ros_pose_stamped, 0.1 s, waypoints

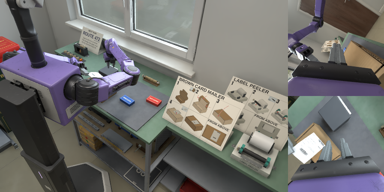R 600 32 1005, 22 28 -93, 77 -63 0, 29. L 461 146 975, -34 -94 5, -26 4 -97, 0. Base. Camera -446 -798 1830, 67 36 -65, 48 -88 1
right_pose: {position: {x: 0.6000, y: 0.0318, z: 1.0048}, orientation: {x: -0.889, y: -0.420, z: -0.163, w: 0.080}}
right_gripper: {position: 0.0285}
left_pose: {position: {x: 0.4615, y: 0.1463, z: 0.9747}, orientation: {x: -0.030, y: -0.690, z: 0.691, w: 0.215}}
left_gripper: {position: 0.0000}
base: {forward: 0.0000, left: 0.0000, turn_left: 0.000}

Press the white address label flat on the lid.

right_pose: {position: {x: 0.5813, y: 0.0663, z: 0.9895}, orientation: {x: -0.908, y: -0.379, z: -0.162, w: 0.072}}
left_pose: {position: {x: 0.4606, y: 0.1446, z: 0.9589}, orientation: {x: -0.030, y: -0.690, z: 0.690, w: 0.215}}
base: {forward: 0.0000, left: 0.0000, turn_left: 0.001}
